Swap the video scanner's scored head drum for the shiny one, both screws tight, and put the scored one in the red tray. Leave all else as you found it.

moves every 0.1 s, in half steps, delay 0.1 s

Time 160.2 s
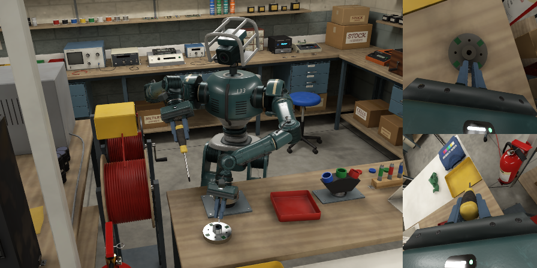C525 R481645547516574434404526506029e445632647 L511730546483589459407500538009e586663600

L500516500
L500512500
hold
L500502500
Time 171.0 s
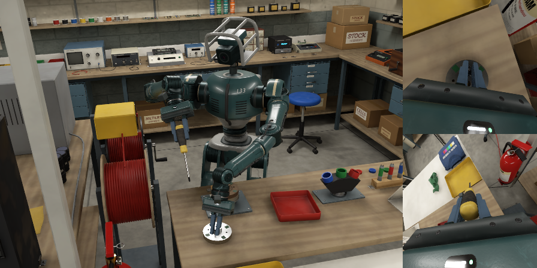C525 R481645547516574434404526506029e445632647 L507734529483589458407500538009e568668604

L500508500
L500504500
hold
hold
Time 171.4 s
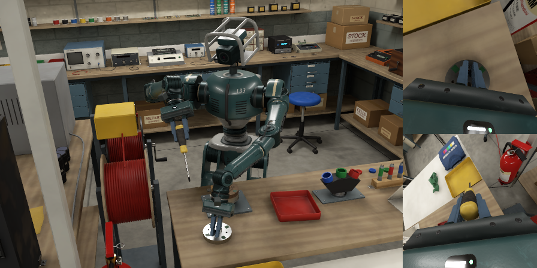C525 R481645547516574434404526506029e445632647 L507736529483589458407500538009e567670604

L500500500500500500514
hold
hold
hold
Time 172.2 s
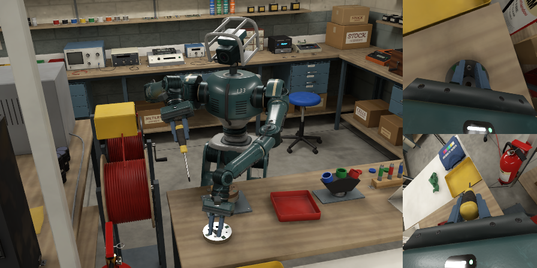C525 R481645547516574434404526506029e445632647 L507735529483589458407500538023e567669604

L502440506
L504424511499502503500
L510422528497506503536
L518428549495512504500
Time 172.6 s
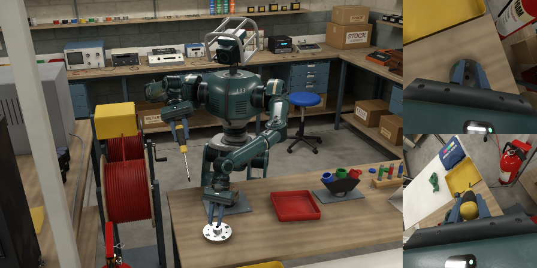C525 R481645547516574434404526506029e444632647 L508721530482589457408500539024e573663602

L527444571493518505500e603456489
L530456587492524507500
L533466601491526510500
L536468608489528511500
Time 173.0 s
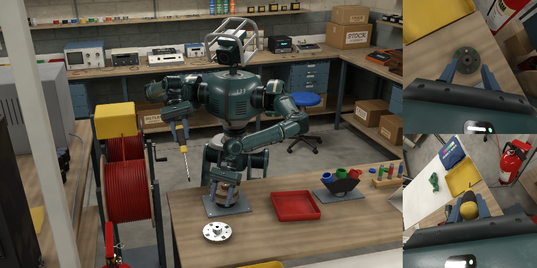C525 R481645547516574434404526506029e445633647 L513709546472585455414499551059e594654600

L536468613489530511500
L536466615489530511500
L536466615489530511500e590494535
L536468613489528511500e580490538
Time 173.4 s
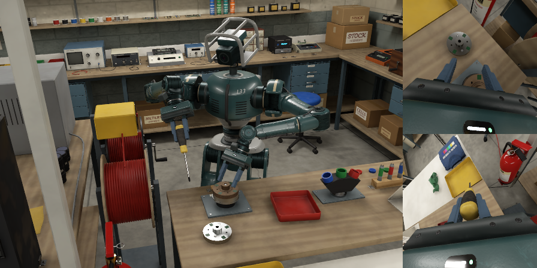C525 R481645547516574434404526506029e445633647 L521702570456578455427498568059e616652605

L533476605490526508500
L528490588492524507500
L519500563494518507500
L513516540497510503500
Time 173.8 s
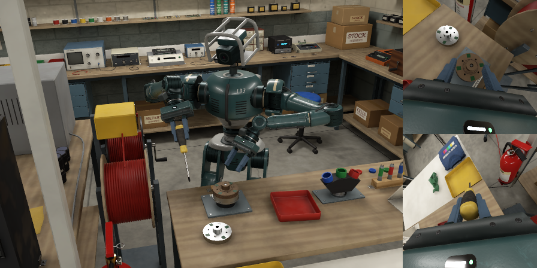C525 R481645547516574434404526506029e445632647 L527698590444572458440500580059e632651613

L506522521498506501500
L501522508
L501516502
hold
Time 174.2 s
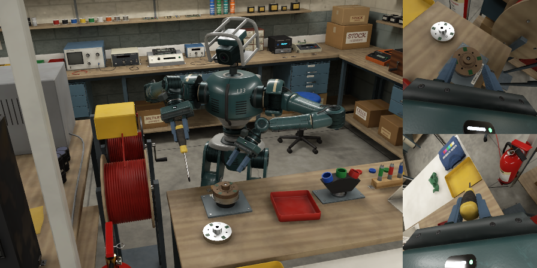C525 R481645547516574434404526506029e445632647 L529702594442571459443501582059e635655615

hold
hold
L492516495
L484536487
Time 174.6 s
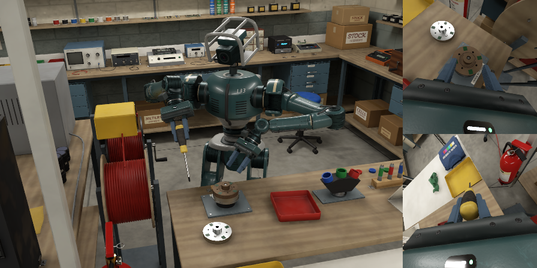C525 R481645547516574434404526506029e445632647 L528703594442571459443501582059e634655615

L476550481
L471554479e469522480
L469548480
L471538481
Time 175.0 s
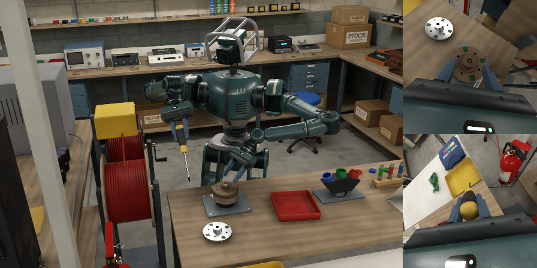C525 R481645547516574434404526506029e445632647 L523713590442571460443500582059e630659612

L477526485
L485518488
L492508495
hold
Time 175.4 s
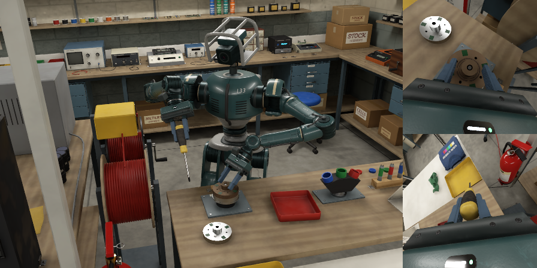C525 R481645547516574434404526506029e444632647 L519718587442571459443501582059e624663609

hold
L500500500500500500460
L500500500500500500460
L500500500500500500460
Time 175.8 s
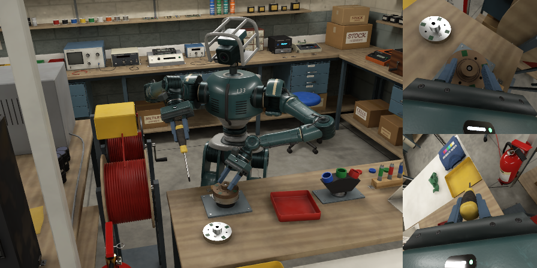C525 R481645547516574434404526506029e444632647 L519718587442571459443501582053e624663609

L501500502500500500460
L501500502500500500461
hold
hold
L500500500
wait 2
L500494500
L500488500
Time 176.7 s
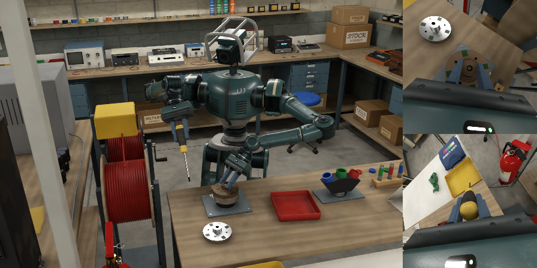C525 R481645547516574434404526506029e444632647 L519718587442571459443501582033e624663609

L500476500
L500464500
L500452500e506472500
L504444499e507466502
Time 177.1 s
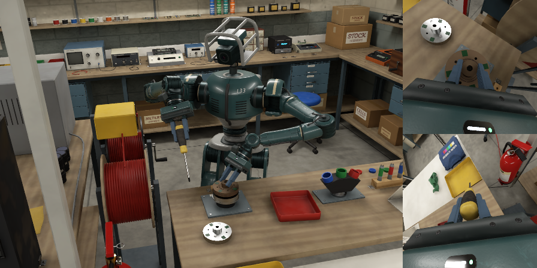C525 R481645547516574434404526506029e444632647 L519715587442571460443500582033e624661609

L514444497501492502500e513472506
L530450493501482502500e519478510
L553466487498466501500e527490516
L575482483498452501500e535496519
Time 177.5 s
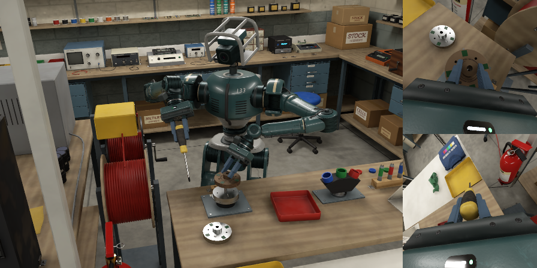C525 R481645547516574434404526506029e444632647 L522704586444571457438500579033e627655610

L597500479500440500500e536504523
L612512475500432500500e537510525
L619518475500428500500e534512523
L621520476500428500500e525516523
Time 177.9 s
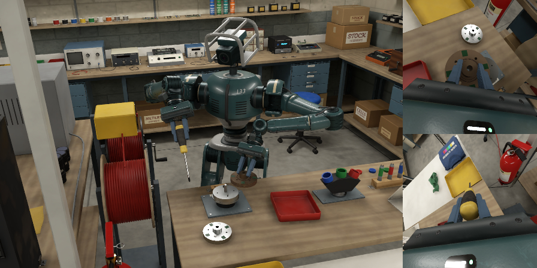C525 R481645547516574434404526506029e445633647 L541703582467571438412500547033e634656614

L622520478500428500500e523512521
L621522481500426500500e521512518
L622520483498426501500e521508518
L618522484500430500500e517508517
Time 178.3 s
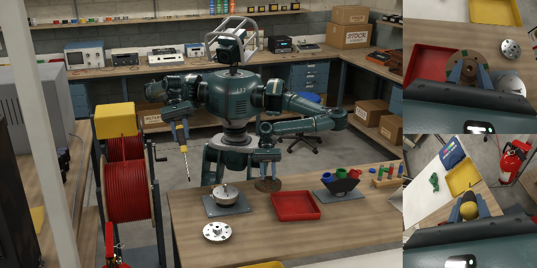C525 R481645547516574434404526506029e444632647 L567708577503571430400500496033e639658619

L602528488500438500500e516506513
L583534493500450500500
L554538497499466498500
L531536497499480498500
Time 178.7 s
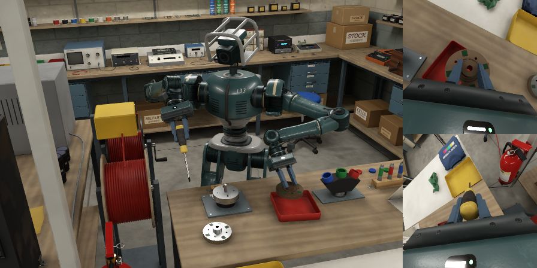C525 R481645547516574434404526506029e445632647 L588714575533571438412499453033e643660622

L511530500
L503520501
L499508503
hold
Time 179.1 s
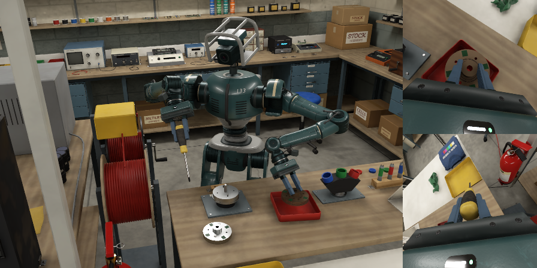C525 R481645547516574434404526506029e445632647 L593721574539571441416500445033e642663622

L498498501500500500500
hold
hold
hold
L499508503
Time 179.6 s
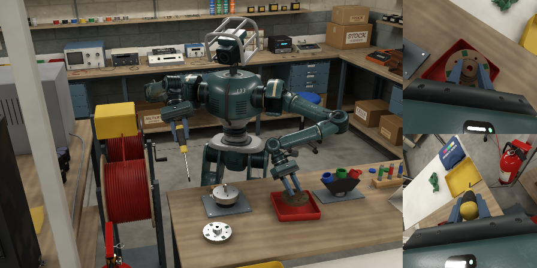C525 R481645547516574434404526506029e445632647 L593721574539571441416500445033e642663622

L500524504
L500540506
L501548508
L502540506
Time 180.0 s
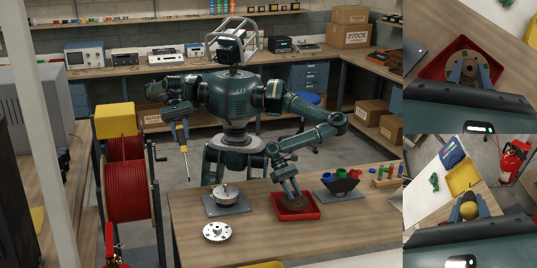C525 R481645547516574434404526506029e445632647 L593728575539571441416500445033e641665621

L500528504
L499516503
L498508501
L500504500
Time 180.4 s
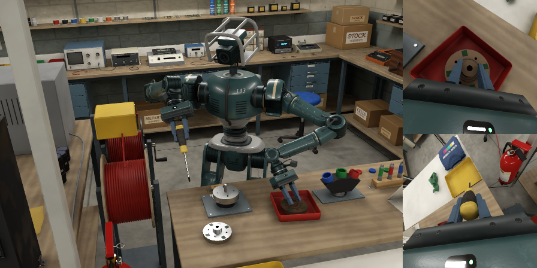C525 R481645547516574434404526506029e445632647 L593733576539571441416500445033e640668621

hold
hold
L500506500501500502519
hold
hold
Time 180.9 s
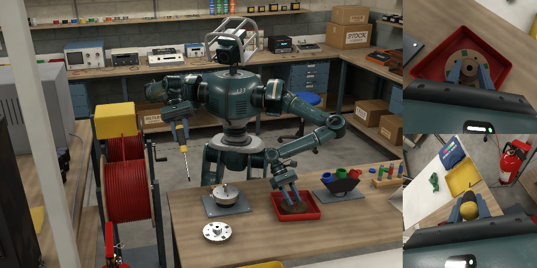C525 R481645547516574434404526506029e445632647 L593734575539571441416500445041e640668621

L503500501
hold
hold
L498494501
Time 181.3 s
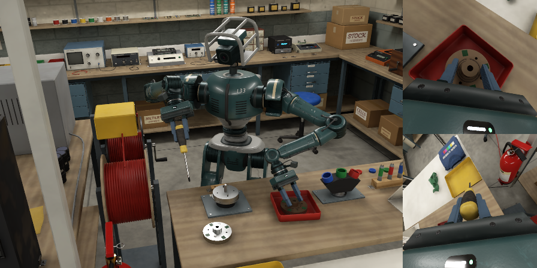C525 R481645547516574434404526506029e444632647 L593734575539571441417500445052e640668621

L497484503e499488496
L496468506
L495448508
L488430509
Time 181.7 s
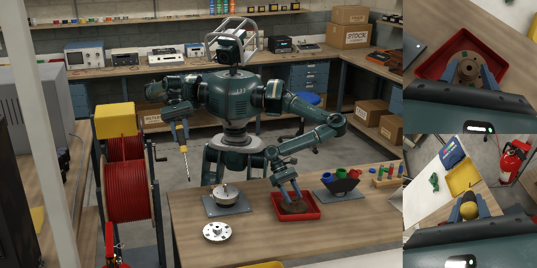C525 R481645547516574434404526506029e445632647 L592729576539571441417500445052e640666621

L478420510499502498500
L460426502499504498508
L439442491500508500500
L416462476500512500500e437488451
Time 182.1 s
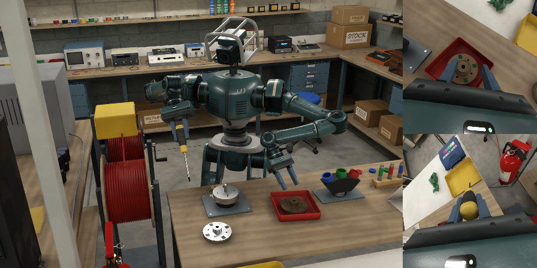C525 R481645547516574434404526506029e445632647 L586714577537571440415500447059e640662619

L398484466500516500500
L386496457500518500500
L381500457500518500500
L381500457498518501500
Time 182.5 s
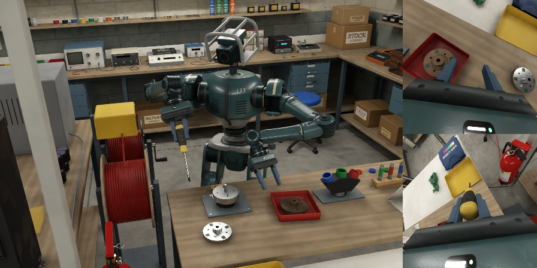C525 R481645547516574434404526506029e444632647 L564710570530571436410500457060e624661608

L381502457498518501500
L381502455500520500500e405496475
L379502455500520500500
L381502455498518501500
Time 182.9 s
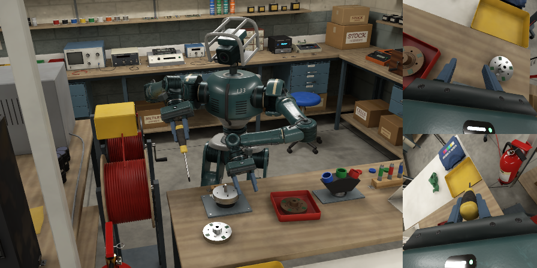C525 R481645547516574434404526506029e445632647 L538711560522571433405501469060e603662601

L386502457498518501500
L398508461498518501500
L413516468501514502500
L438524476501510502500
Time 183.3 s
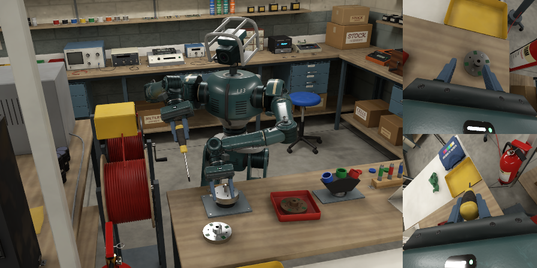C525 R481645547516574434404526506029e445632647 L513713551513571431402501482060e579663601

L465528485498508501500
L485528493
L497522497
L500514500
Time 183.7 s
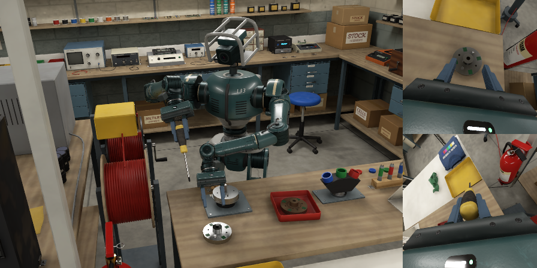C525 R481645547516574434404526506029e445632647 L508717549511570430401500485060e575666602

L502506499
hold
hold
L500500500
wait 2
L503516490
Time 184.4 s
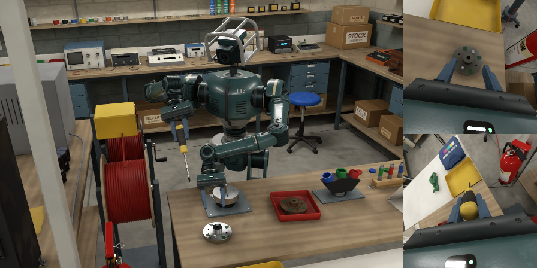C525 R481645547516574434404526506029e445632647 L508719549511570430401500485060e575667602

L505536479
L505550468
L506554464
L506548464
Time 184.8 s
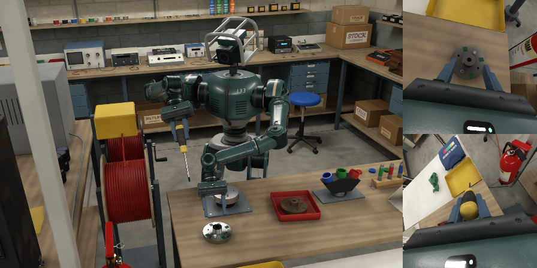C525 R481645547516574434404526506029e445632647 L509726544511570430401500485060e574670603

L506538466
L503526473
L502518482
L501510491
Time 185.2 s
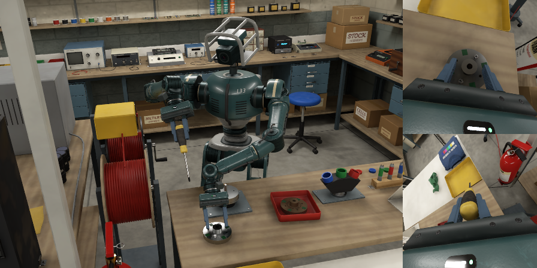C525 R481645547516574434404526506029e445632647 L510734537511570430401500485060e571674604

hold
hold
L500498500500500500460
L502498499500500500460
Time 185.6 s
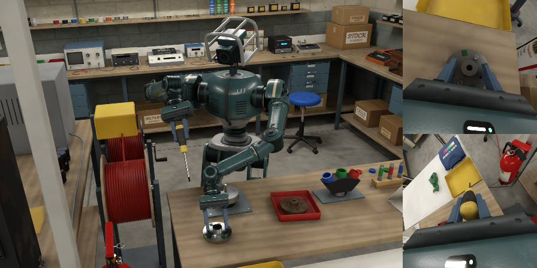C525 R481645547516574434404526506029e445632647 L510735537511570430401500485054e570675605

L500498500500500500460
L500500500500500500460
L500500500500500500464
L500500500
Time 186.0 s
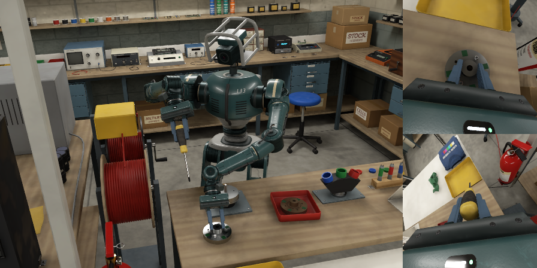C525 R481645547516574434404526506029e445632647 L511735537511570430401500485033e570675605

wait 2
L500494500
L500486500
L501470502
L500452504
L502430512
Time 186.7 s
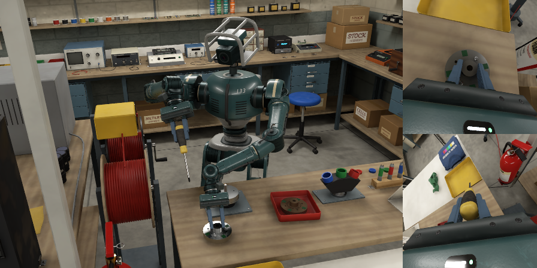C525 R481645547516574434404526506029e445632647 L511732537511571430401500485033e571673604

L504416518
L507408525500502500500
L510408533500506500500e540448487
L510420545500518500500e558452489
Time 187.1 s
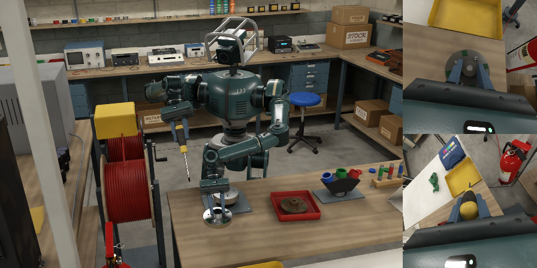C525 R481645547516574434404526506029e445632647 L511717540510571430401500486033e576666602

L512436560500532500500e574462492
L513460574500548500500e588478497
L512476585500562500500e604484504
L513488593500568500500e605492512
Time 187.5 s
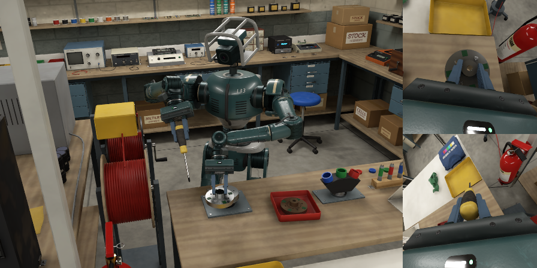C525 R481645547516574434404526506029e444632647 L514703552494571430400500508033e591658600

L515492597500570500500e603490519
L515492597500570500500
L514494595500568500500
L514498582498560501500
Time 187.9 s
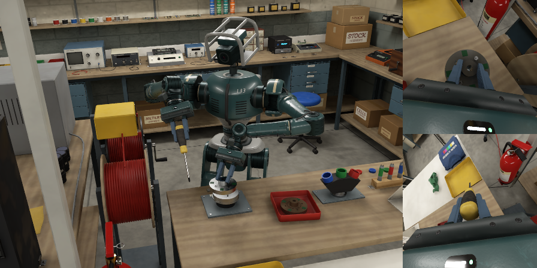C525 R481645547516574434404526506029e445632647 L517701572461571442417500555033e613656603

L510506567498548501500
L506514545500530500500
L503516525500516500500
L502512510500508500500
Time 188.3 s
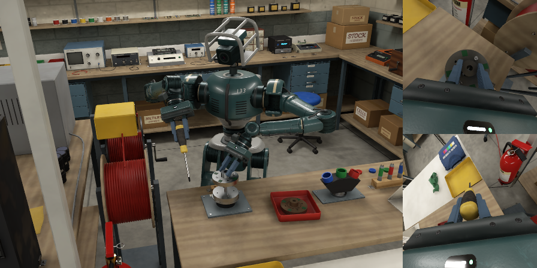C525 R481645547516574434404526506029e445632647 L519703586443571458440500580033e624656608

L501508504
Le500496500
L500500500
hold
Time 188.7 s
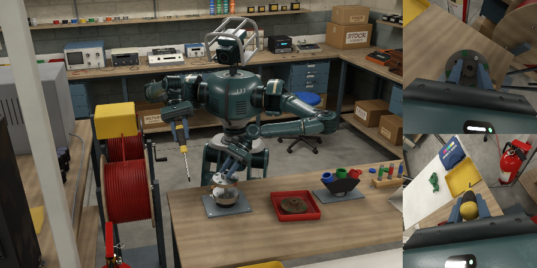C525 R481645547516574434404526506029e445632647 L519705587442571460443500582033e625657609

hold
hold
L501502502
L501508502
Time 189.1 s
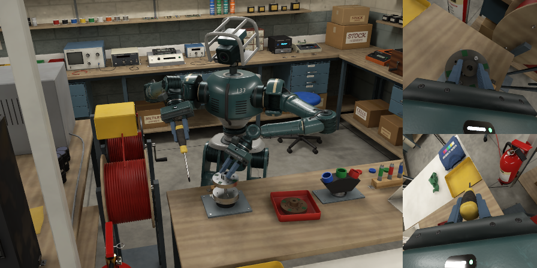C525 R481645547516574434404526506029e444632647 L519705587442571460443500582033e625657609

L501518502
L503524501
L503528501
L501528502
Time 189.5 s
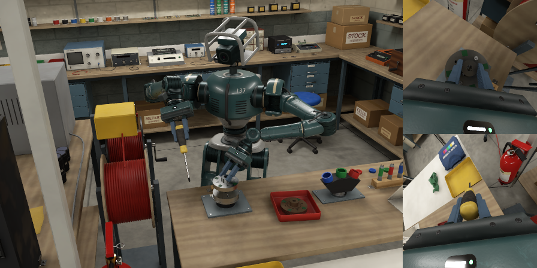C525 R481645547516574434404526506029e444632647 L519710587442571460443500582033e625659609

L501528502
L501524502
L501520502e497504499
L501516502
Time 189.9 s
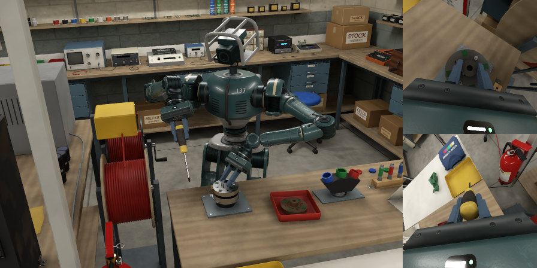C525 R481645547516574434404526506029e444632647 L519716587442571460443500582033e625663609

L501510502
L501506502
L501502502
hold
hold
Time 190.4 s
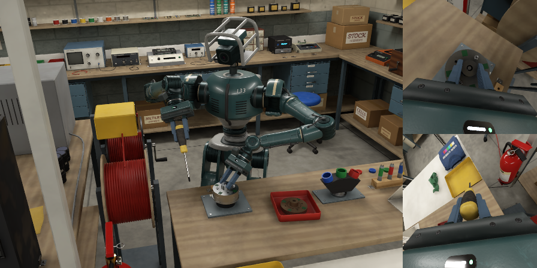C525 R481645547516574434404526506029e445632647 L519718587442571460443500582033e624664609

R508508510504496505500 L501506502500500500519
R518518525511492511500 L501504502
R536530544519484516500 L503492501
R548542561529476521500 L505476502
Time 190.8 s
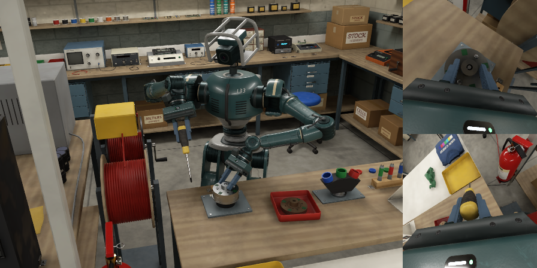C525 R483647551514578439402521503029e445632647 L519719587442571460443500582051e624664609

R563556577538468527500 L508454504
R571564589543462529500 L512434504
R574568594545460528500 L526424501500496500500
R571566593545460524500 L539428496500494500500e537456520
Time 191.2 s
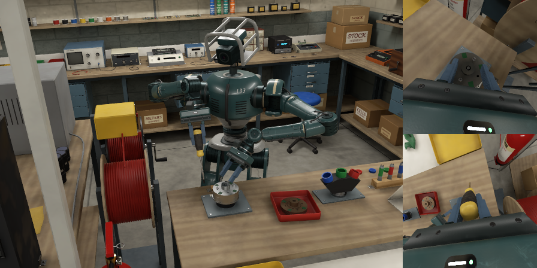C525 R497660567509593466402503482029e449631645 L521708588442571460443500582052e627660610

R565560583541464519500 L559450480500488500500
R556554569535468515500 L578476463500482500500
R540546549527476509500 L595504445500478500500
R526534529517486504500 L602524436500476500500
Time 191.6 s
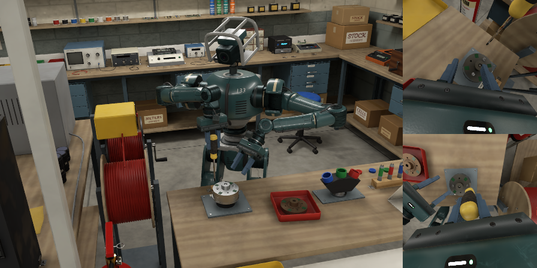C525 R509672584501600494409499458029e458634641 L535699583446570454435500576052e637654617

R511520513509494501500 L597530438500476500500
R503512503 L583526448500478500500
L561520462500484500500
R499502498 L538512475500490500500e514494514
